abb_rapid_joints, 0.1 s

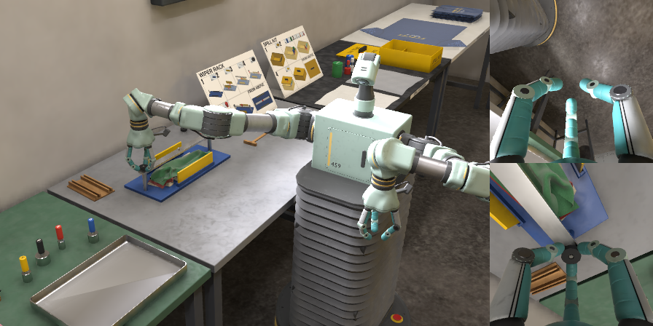R joints 106 15 89 68 37 113 34, 435 -613 928, 0 0 -100, 90 43 0, 23, tips 0 -20 146, 17 9 146, -17 10 145. L joints 112 48 -87 117 -112 125 118, 405 221 971, 0 0 -100, 0 100 0, 31, tips 0 23 147, 20 -12 147, -21 -12 146. Torso joints 223. Base. Camera 1580 598 1822, -73 -50 -48, -57 82 0
T_ROB_R: MoveAbsJ [106.5,15.0,89.4,68.1,37.0,113.0,33.6], vmax, fine, tool0;
T_ROB_R: g_MoveTo 23.4;
T_ROB_R: Set_thumb [0.0,-20.2,145.8];
T_ROB_R: Set_index [17.1,8.8,145.6];
T_ROB_R: Set_middle [-16.8,10.2,145.1];
T_ROB_L: MoveAbsJ [111.5,48.2,-86.6,117.1,-112.3,125.2,117.6], vmax, fine, tool0;
T_ROB_L: g_MoveTo 31.1;
T_ROB_L: Set_thumb [0.0,23.2,146.5];
T_ROB_L: Set_index [20.4,-11.7,146.6];
T_ROB_L: Set_middle [-20.8,-11.8,146.4];
Set_torso [223.1];
Set_base [0.0,0.0,0.0];

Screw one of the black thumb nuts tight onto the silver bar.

T_ROB_R: MoveAbsJ [101.0,15.6,81.1,67.8,39.6,123.5,61.5], vmax, fine, tool0;
T_ROB_R: g_MoveTo 9.0;
T_ROB_R: Set_thumb [0.0,-11.7,142.7];
T_ROB_R: Set_index [3.9,4.0,139.7];
T_ROB_R: Set_middle [-7.2,2.4,139.5];
T_ROB_L: g_MoveTo 31.6;
T_ROB_L: Set_index [20.4,-11.6,146.6];
T_ROB_L: Set_middle [-20.7,-12.5,146.8];
Set_base [-0.1,0.0,0.0];
